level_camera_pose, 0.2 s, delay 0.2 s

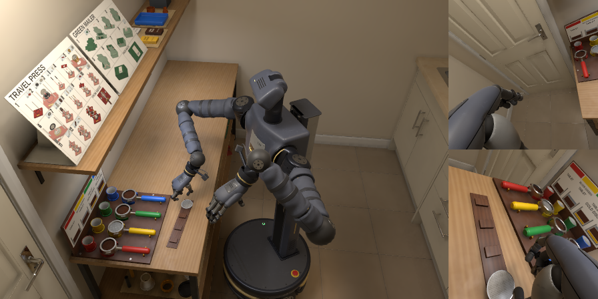R -217 1376 1203, 0 100 -1, -84 -1 -54, 27, tips 15 17 110, 16 76 111, 7 44 73, -10 40 65, -21 39 59. L -3 956 784, 0 100 0, 92 0 40, 96, tips 15 12 123, 21 -106 124, 4 -106 125, -13 -107 122, -28 -104 102. Base. Camera 1440, -1 66 75, 100 1 0
R446844551500600499416499446027t500500500i500500500m500500500r500500500l500500500 L499739446500600500592500540096t500500500i500500500m500500500r500500500l500500500 B500500500

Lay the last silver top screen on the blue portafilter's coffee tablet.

R450854551500600500416500446033t500496499i499504499m500500502r500500501l500500501
